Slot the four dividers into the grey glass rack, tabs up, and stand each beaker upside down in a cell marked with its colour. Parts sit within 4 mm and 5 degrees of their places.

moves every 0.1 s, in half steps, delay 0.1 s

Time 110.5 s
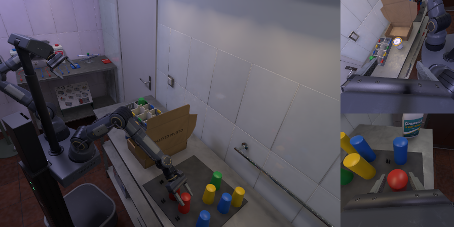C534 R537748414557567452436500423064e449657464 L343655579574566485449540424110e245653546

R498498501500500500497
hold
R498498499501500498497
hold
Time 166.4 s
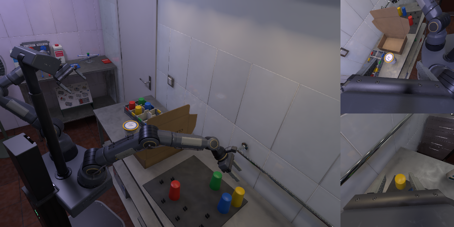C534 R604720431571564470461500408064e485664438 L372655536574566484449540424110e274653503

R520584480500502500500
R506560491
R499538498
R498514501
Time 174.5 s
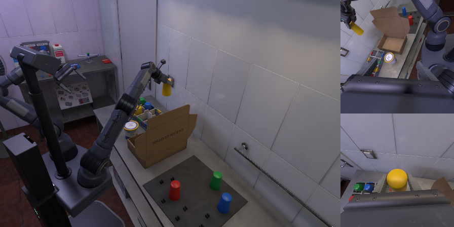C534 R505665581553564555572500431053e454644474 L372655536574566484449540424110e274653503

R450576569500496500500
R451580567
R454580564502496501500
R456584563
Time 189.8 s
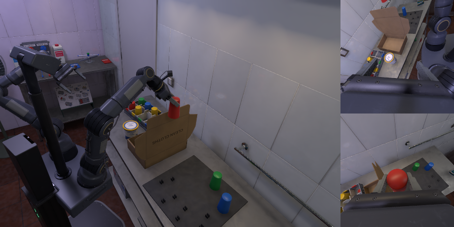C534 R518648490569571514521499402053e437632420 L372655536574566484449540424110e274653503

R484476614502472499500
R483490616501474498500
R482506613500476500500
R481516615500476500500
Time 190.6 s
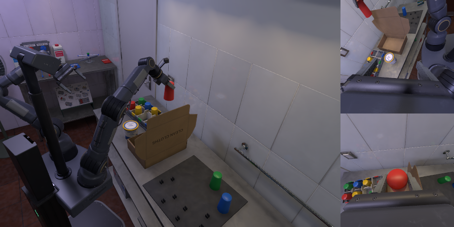C534 R511648538559571539555500416053e446632447 L372655536574566484449540424110e274653503

R482558597500482500500
R483562593500484500500
R483566593500484500500
R484570589502486501500
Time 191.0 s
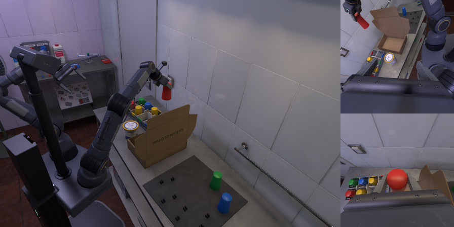C534 R507662561553571546566500425053e449636460 L372655536574566484449540424110e274653503

R484572583502488499500e505526559
R485574579501488498500e503528559
R483578576500488500500
R486582575502490501500
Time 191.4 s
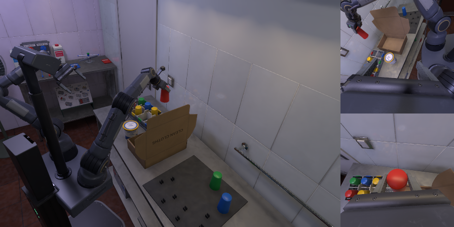C534 R503677579549571551573499431053e451642473 L372655536574566484449540424110e274653503

R487588571
R488588567
R488590559
R490596553500502500500
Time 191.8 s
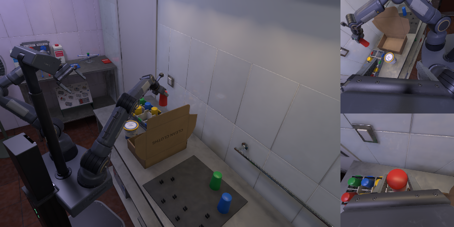C534 R501696594547571553575500434053e453650486 L372655536574566484449540424110e274653503

R493594542
R494586529e493538542
R498564514
R497538503
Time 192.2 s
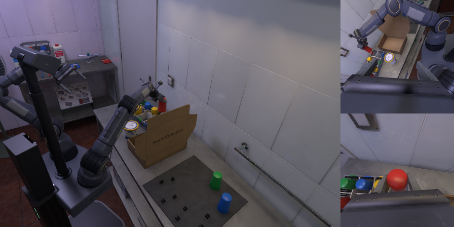C534 R500714602547571552574500433053e452660497 L372655536574566484449540424110e274653503

R501518498
hold
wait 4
R499496496
R500496494
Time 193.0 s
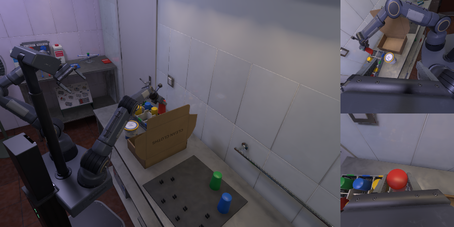C534 R499719603547571553574500433053e452661498 L372655536574565484449540424110e274653503

hold
hold
hold
R501508498
R501522496
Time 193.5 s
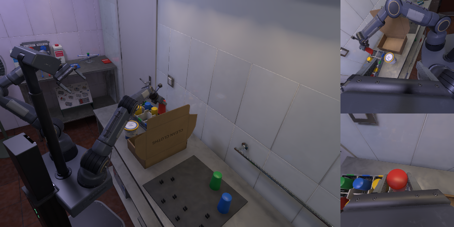C534 R499719603547571553574500433053e452661498 L372655536574566484449540424110e274653503

R501546496
R501566496500502500500
R499586498
R499590498
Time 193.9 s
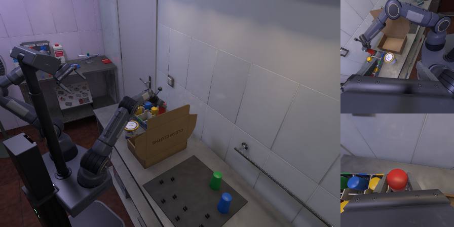C534 R499728603547571552574500433053e452663500 L372655536574566484449540424110e274653503

R499584498
R501568496
R499544496
R499528496e491512512
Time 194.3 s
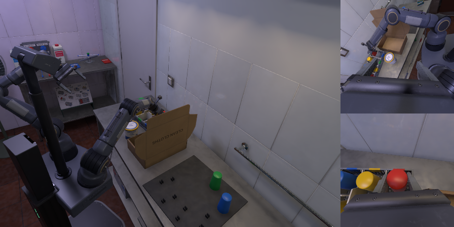C534 R500745603548571552574500433053e451670504 L372655536574566484449540424110e274653503

hold
R499502498
hold
hold
R501500498500500500511
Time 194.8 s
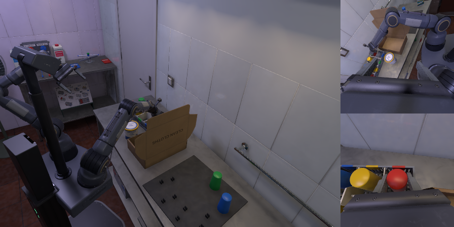C534 R499749603548571552574500433053e450671506 L372655536574565484449540424110e274653503

hold
hold
R501500496
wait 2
R501490498
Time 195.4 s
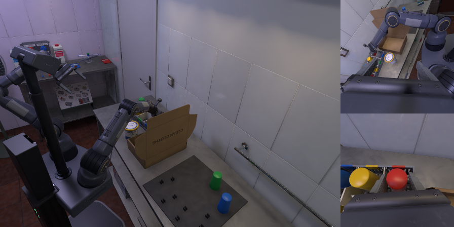C534 R499749603548571552574500433064e450671506 L372655536574566484449540424110e274653503

R501478498
R501454496
R501430496
R501406490
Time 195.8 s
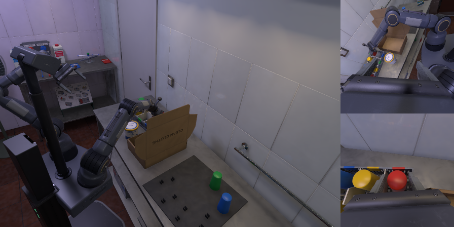C534 R499745603548571552574500433064e451669505 L372655536574565484449540424110e274653503

R504394478502500499500
R509390467503500497500
R511392459503498497500
R513396454505498497500e499444444
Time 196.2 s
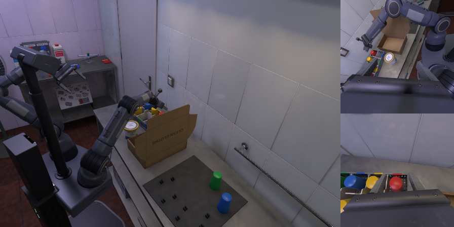C534 R500724599549569553574500433064e452659496 L372655536574565484449540424110e274653503

R517396446507500496500
R518400443508500494500
R521406439506500491500
R527406433508500492500
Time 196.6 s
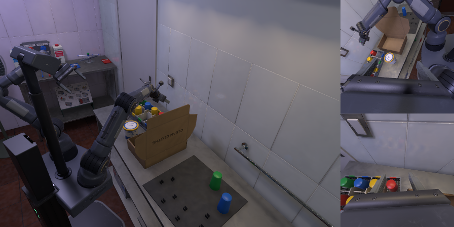C534 R503706591550566556574500433064e451648483 L372655536574565484449540424110e274653503

R528410429508500492500
R529416425508500492500
R531416423508500492500
R535422418510498492500
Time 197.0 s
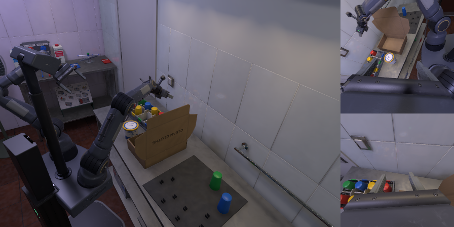C534 R509685575554559560575500433064e451639467 L372655536574565484449540424110e274653503

R538428415510498492500
R541436410508502492500
R539444409508504494500
R545452402506510493500
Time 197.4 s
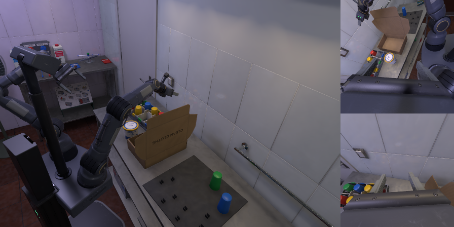C534 R517670558557552564575500434064e450635450 L372655536574566484448540424110e274653503

R550460398506516493500
R552472398506522493500
R555480395505528495500
R555490395503532497500
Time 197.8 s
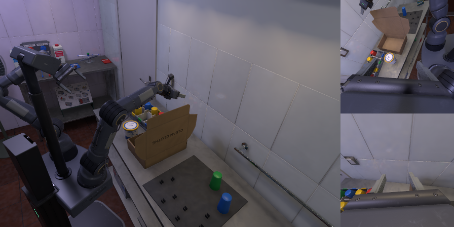C534 R526662540564546561569500428064e446632436 L372655536574566484449540424110e274653503

R556500391501534496500
R556510391501536498500
R556518393500536500500
R556526393499538502500
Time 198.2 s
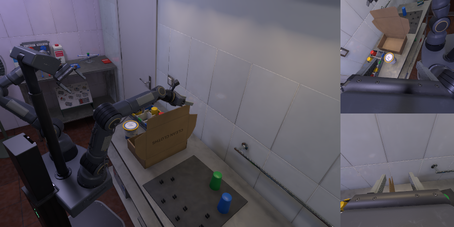C534 R539662516579543544548500412064e443632430 L372655536574566484449540424110e274653503

R555532395499538502500
R553540396499540504500
R550546400498540506500
R548550401498540508500
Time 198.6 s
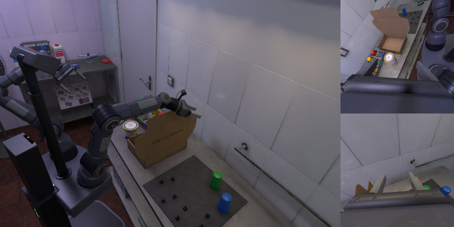C534 R550668494587545521523500403064e443632429 L372655536574566484449540424110e274653503

R546552405498538508500
R544558406500536508500
R542562408502536509500
R541564412501534511500
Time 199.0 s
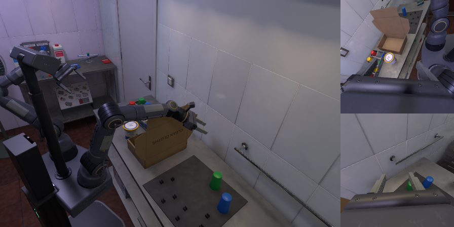C534 R561680474587550496496500400064e447633433 L372655536574566484449540424110e274653503

R540568413501532511500e537514539
R538570413501530511500
R537572417503528511500
R536574419504522509500
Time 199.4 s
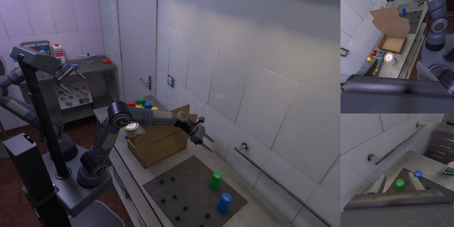C534 R568692458580556479475500403064e454636441 L372655536574566484449540424110e274653503

R536576421504514509500
R534576422504506509500
R532576426504502507500
R532576428502500507500
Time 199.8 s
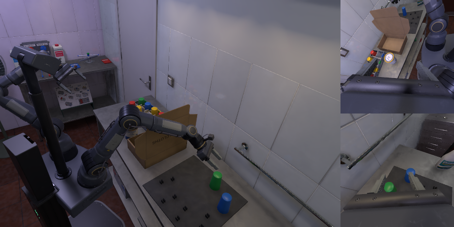C534 R577710440572563470462500408064e465642443 L372655536574566484449540424110e274653503

R534578428502500507500
R531578430
R527572437
R519558451502500501500
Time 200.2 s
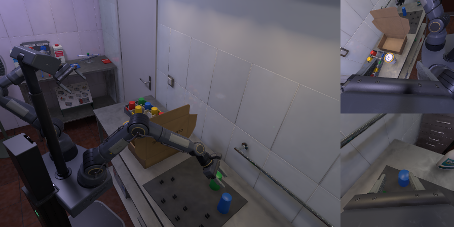C534 R585727425569566471461500408064e475651440 L372655536574566484449540424110e274653503

R513540468
R507520483500500500500
hold
hold
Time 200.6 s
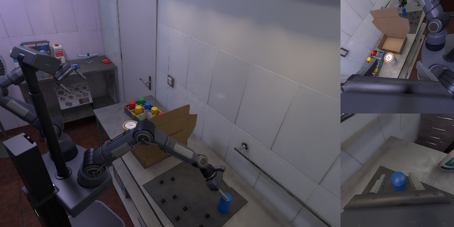C534 R588736417569567471461500408064e481657437 L372655535574566484449540424110e274653503

hold
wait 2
R496498501
hold
hold
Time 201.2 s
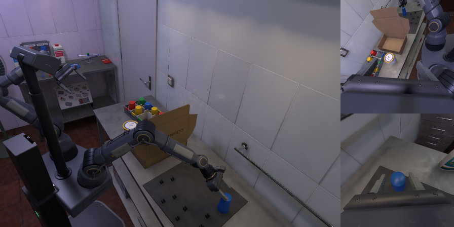C534 R588737417569567471461500408064e481657437 L372655535574566484449540424110e274653503

hold
R499508498
R503522497
R508538494
